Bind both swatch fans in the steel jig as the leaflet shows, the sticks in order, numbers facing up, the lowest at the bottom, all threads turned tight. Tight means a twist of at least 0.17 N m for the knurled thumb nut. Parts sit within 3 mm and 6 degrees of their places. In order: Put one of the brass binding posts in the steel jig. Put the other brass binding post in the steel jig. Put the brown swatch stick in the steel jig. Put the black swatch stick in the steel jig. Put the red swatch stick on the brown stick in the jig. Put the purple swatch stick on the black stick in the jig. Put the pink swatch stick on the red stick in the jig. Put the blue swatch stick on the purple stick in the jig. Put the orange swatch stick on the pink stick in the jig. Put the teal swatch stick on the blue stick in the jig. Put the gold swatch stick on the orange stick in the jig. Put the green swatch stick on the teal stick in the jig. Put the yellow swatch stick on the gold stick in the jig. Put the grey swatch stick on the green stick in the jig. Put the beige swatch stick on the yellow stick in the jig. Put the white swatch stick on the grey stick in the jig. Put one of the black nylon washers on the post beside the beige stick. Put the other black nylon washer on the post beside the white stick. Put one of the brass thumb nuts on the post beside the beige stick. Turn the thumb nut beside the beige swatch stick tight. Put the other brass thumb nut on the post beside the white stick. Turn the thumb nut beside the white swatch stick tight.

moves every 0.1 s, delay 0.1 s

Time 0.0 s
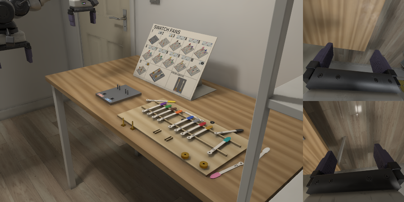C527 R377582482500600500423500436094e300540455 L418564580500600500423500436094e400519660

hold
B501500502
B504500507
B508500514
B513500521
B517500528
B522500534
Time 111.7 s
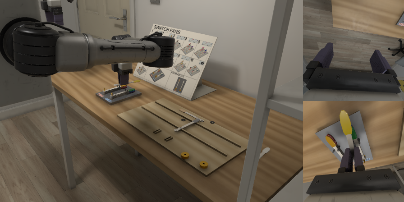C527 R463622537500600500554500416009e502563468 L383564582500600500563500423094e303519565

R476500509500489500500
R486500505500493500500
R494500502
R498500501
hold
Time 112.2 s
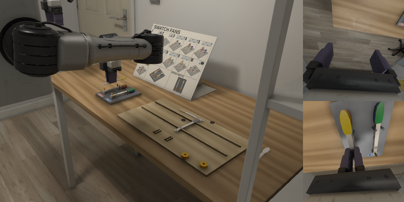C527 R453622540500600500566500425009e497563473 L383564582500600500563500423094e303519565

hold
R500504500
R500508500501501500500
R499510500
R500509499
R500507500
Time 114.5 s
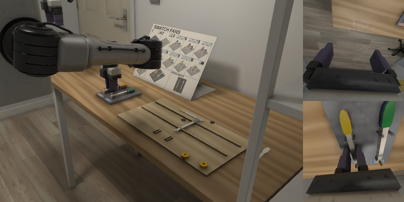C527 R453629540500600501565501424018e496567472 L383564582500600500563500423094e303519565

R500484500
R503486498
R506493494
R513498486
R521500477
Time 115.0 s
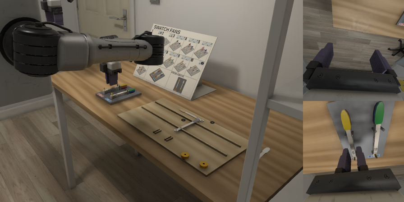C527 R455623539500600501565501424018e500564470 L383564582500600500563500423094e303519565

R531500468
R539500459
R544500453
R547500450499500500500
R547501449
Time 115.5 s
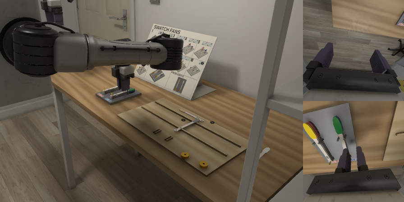C527 R474623519500600501565501424018e517562446 L383564582500600500563500423094e303519565

R547501449
R547501449
R547500449
R547500449e509490441
R547500450
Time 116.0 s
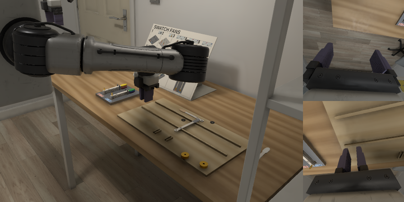C527 R497623495500600500565501424018e526560420 L383564582500600500563500423094e303519565

R547500451
R546501451
R541503455
R534508463
R525512473
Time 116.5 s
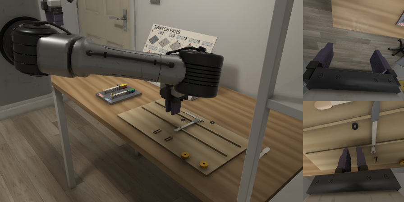C527 R524624468500600500565501424018e526556388 L383564582500600500563500423094e303519565

R517513483
R509510491
hold
hold
R500500500
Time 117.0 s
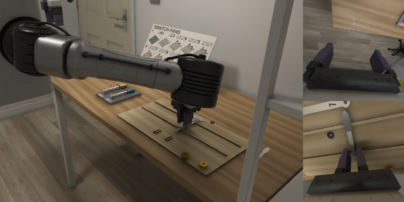C527 R530629462500600500565500424018e525557384 L383564582500600500563500423094e303519565

hold
R500501500
R500503501500501500500
R500506501
R499509501
R499509501
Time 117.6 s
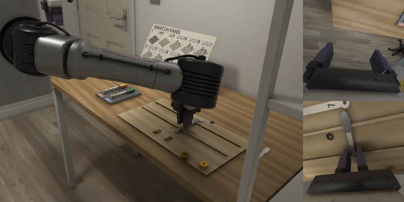C527 R530631462500600500565500424018e525559385 L383564582500600500563500423094e303519565

R500507500
R501503500500500500482
hold
R500500500
hold
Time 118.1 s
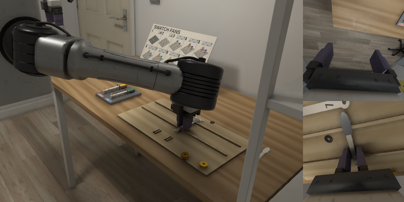C527 R530633462500600500565500424010e525559385 L383564582500600500563500423094e303519565

hold
hold
R500497500
R500491500
R498482502e502488501
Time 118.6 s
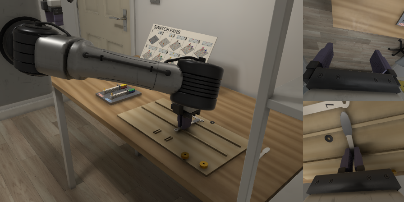C527 R530631462500600500565500424009e525559385 L383564582500600500563500423094e303519565

R494474506e502487501
R487475514e503489508
R479484522e504496518
R470494532e506500531
R462498540e506503540
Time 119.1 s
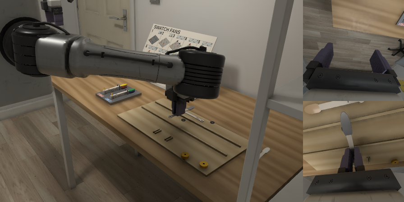C527 R521622471500600500564500424009e527555392 L383564582500600500563500423094e303519565

R456499546
R454500549
R453501549
R454500549
R453500549
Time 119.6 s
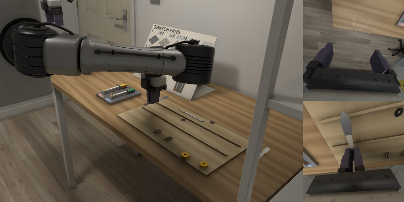C527 R497622495500600500564500424009e526558421 L383564582500600500563500423094e303519565

R453500549
R453500549
R455500547e476502559
R459499543
R466499536
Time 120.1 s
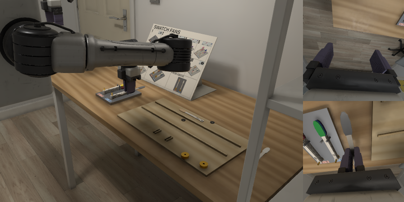C527 R472622520500600500564500424009e514561452 L383564582500600500563500423094e303519565

R475500525
R484500516
R492500509
hold
hold
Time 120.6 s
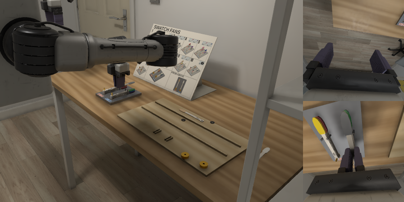C527 R464622528500600500564500424009e508562461 L383564582500600500563500423094e303519565

hold
R500504500
R500507501500501500500
R500509501
R500509501
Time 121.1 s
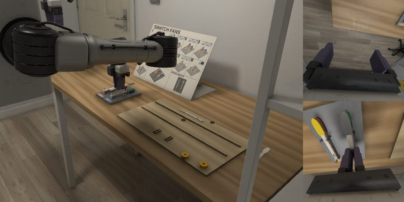C527 R464624528500600500564500423009e508563461 L383564582500600500563500423094e303519565

R500508500
R500507500
R500507500
R500507500
R500507500
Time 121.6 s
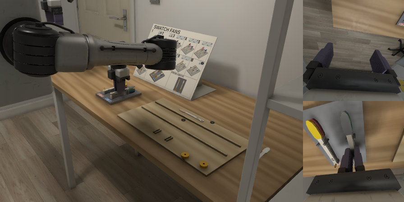C527 R464628528500600500564500423009e507565461 L383564582500600500563500423094e303519565

R500507500
R500505500
hold
hold
R500501500500500500510
R500501500500500500509
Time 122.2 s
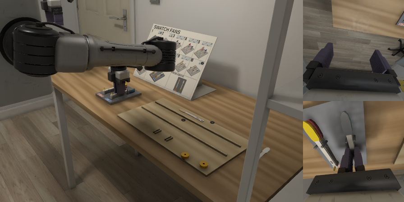C527 R464630528500600500564500423009e507566461 L383564582500600500563500423094e303519565

hold
hold
hold
hold
R500497500
R500492500
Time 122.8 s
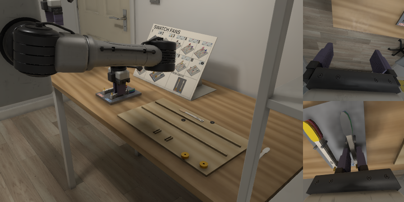C527 R464630528500600500564500423018e507566461 L383564582500600500563500423094e303519565

R500486500
R500483500
R501486499500502500500
R504493498500506500500
R508498496500513500500
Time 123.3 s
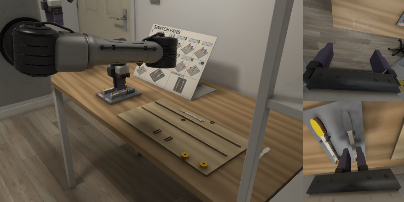C527 R464624528500600500563500422018e508563461 L383564582500600500563500423094e303519565

R512500493500521500500
R517500489500530500500
R522500486500538500500
R525500485500544500500
R527500484500547500500
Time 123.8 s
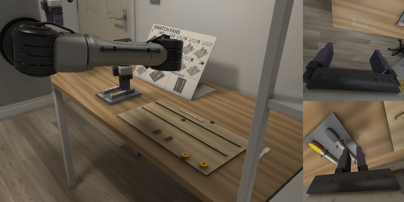C527 R473623523500600500515500401018e514564452 L383564582500600500563500423094e303519565

R527500484500547500500
R527500484500547500500
R526501484499547500500
R527501484499548500500
R527500484500548500500
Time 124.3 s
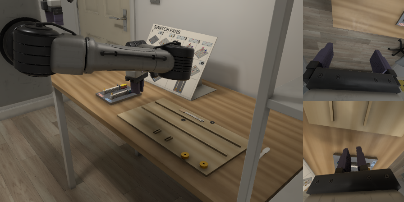C527 R487623515500600500434500425018e519566439 L383564582500600500563500423094e303519565

R527500484500547500500
R527500484500548500500
R527500484500548500500
R527500484500547500500
R527500484500547500500
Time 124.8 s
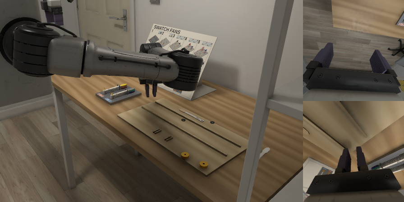C527 R502623507500600500400500503018e523568427 L383564582500600500563500423094e303519565

R526500484500547500500
R527500484500548500500
R527500484500548500500
R527501484500547500500e502500482
R527500484500547500500e502498483
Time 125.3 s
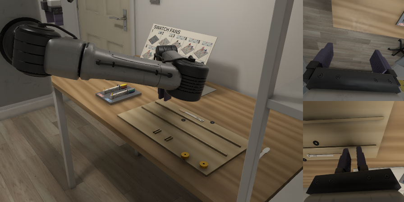C527 R516623499499600501438499578018e524570416 L383564582500600500563500423094e303519565

R527500483499548500500
R526500484499548500500
R527500484500548499500
R527500484500547499500
R526501484500546500500
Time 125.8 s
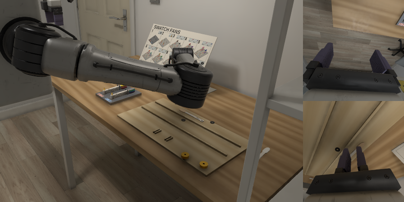C527 R531623490500600500520500598018e525570408 L383564582500600500563500423094e303519565

R523505486500542500500
R519513489500535500500
R514517492500526500500
R510516494500516500500
R505511496500509500500
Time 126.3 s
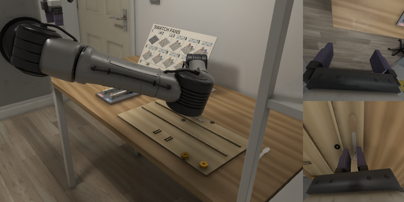C527 R541628484500600500575500566018e524574405 L383564582500600500563500423094e303519565

R502505499
hold
hold
hold
R500503500500499499500
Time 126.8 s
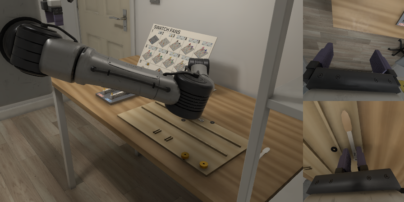C527 R542631484500600500578500563018e524574405 L383564582500600500563500423094e303519565

R500505501
R500509501500499500500
R500510500
R500509500
R500505500500500500482
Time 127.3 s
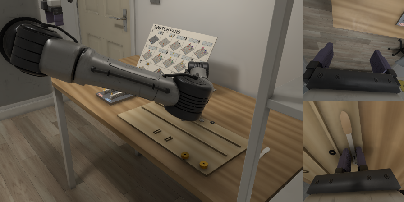C527 R542635484500600500577500564018e523576405 L383564582500600500563500423094e303519565

hold
hold
hold
hold
hold
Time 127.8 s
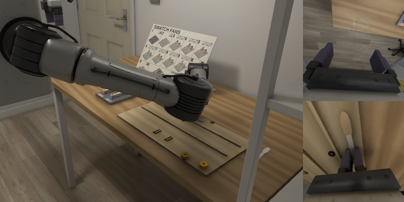C527 R542635484500600500577500564009e523576405 L383564582500600500563500423094e303519565

R500499500
R500493500
R499486500500499500500
R497476502500496500500
R495470504500491500500e505484500
R490474508500483500500
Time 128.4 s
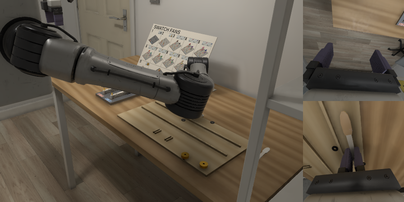C527 R541626485501600500573499568009e524572405 L383564582500600500563500423094e303519565

R484484511500475500500
R476494515499465500500
R472498518500458500500
R470499521500454500500
R470500520500453500500
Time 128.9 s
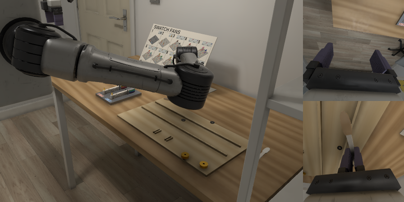C527 R529622493501600500516499599009e525570411 L383564582500600500563500423094e303519565

R469500521500453500500
R469500521500453501500
R470500520500452501500
R470500520500452500500e498495523
R469500520500453500500
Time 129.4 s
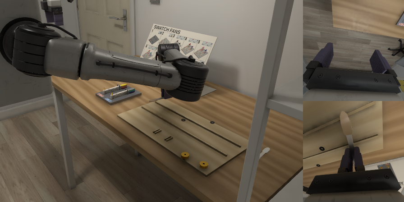C527 R512622503500600500434500576009e524569422 L383564582500600500563500423094e303519565

R469500521500453500500
R470500521500452500500
R470500521500452500500
R470500520500453500500
R469499520500453500500
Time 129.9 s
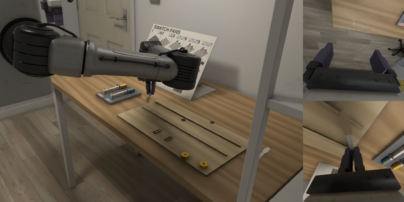C527 R496622514500600500400500498009e520568436 L383564582500600500563500423094e303519565

R469500520500452500500
R470500521500452500500
R470500520500452501500
R469500520500453501500
R469500520501453500500
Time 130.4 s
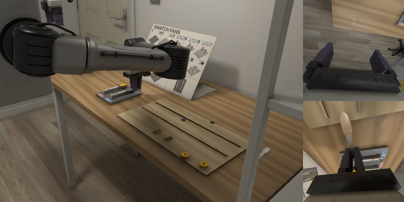C527 R479622524499600500438499422009e514566451 L383564582500600500563500423094e303519565

R470500521501453500500
R470500521500452500500
R470499520500452500500
R470499520500453500500
R471500519501455500500
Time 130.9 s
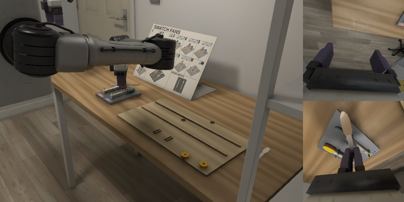C527 R463622534500600500520500402009e504564465 L383564582500600500563500423094e303519565

R475500516501462500500
R480500513500469500500
R487500509500478500500
R492500505500487500500
R497500502500494500500
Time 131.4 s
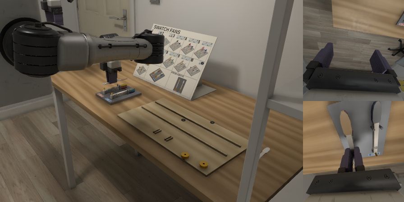C527 R453622540500600500565500424009e497563472 L383564582500600500563500423094e303519565

hold
hold
hold
R500504500
R501508500500501499500
R500509500
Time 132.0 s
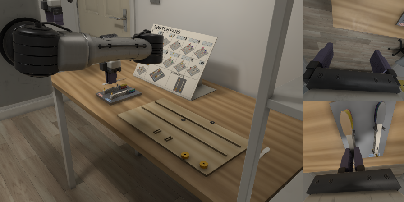C527 R453623541500600500565500424009e497564473 L383564582500600500563500423094e303519565

R500508500
R500508500
R500507500
R500506500
R500506500
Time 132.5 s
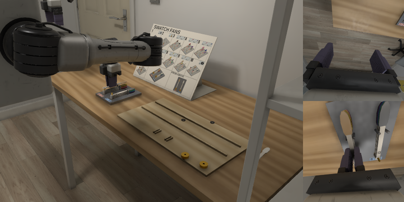C527 R453627541500600500565500424009e496566473 L383564582500600500563500423094e303519565

R500506500
R500505500
R500503500
hold
hold
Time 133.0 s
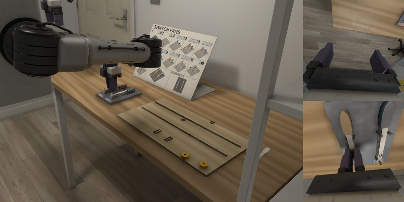C527 R453629541500600500565500424009e496567473 L383564582500600500563500423094e303519565

R500500500500500500510
R500500500500500500509
hold
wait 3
R500497500
R500492500
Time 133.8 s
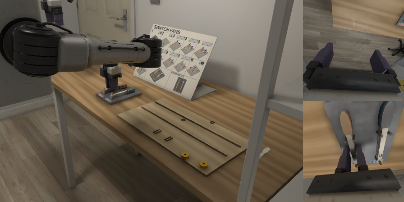C527 R453629541500600500565500424018e496567473 L383564582500600500563500423094e303519565

R500488500
R500486500
R502488498
R506494494
R513498487500501500511
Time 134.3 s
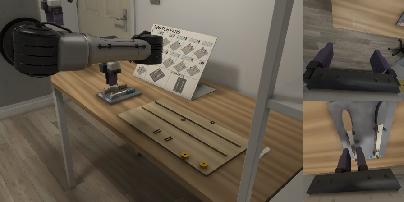C527 R454623540500600500565500424018e498564472 L383564582500600500563500423094e303519565

R522500479
R531500470500501500500
R540501462500501500500
R545501457500502500500
R547500454500502500500
